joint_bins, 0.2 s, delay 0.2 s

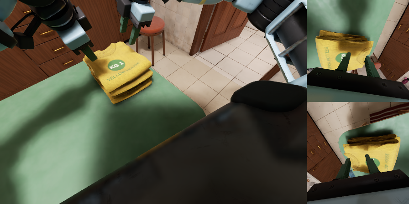R joints 128 41 -80 95 90 -81 -45, 608 -169 152, 30 25 -92, -93 -13 -33, 44. L joints 130 11 -82 85 79 -85 -9, 590 -31 153, 35 -16 -92, 93 14 34, 43. Torso joints 330. Base. Head -30 58. Camera 203 -34 395, 46 -27 -85, -50 -87 0

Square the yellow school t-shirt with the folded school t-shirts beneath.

127 126 127 123 128 129 125 103 127 127 127 123 128 129 124 99 128 93 128 128 128 128
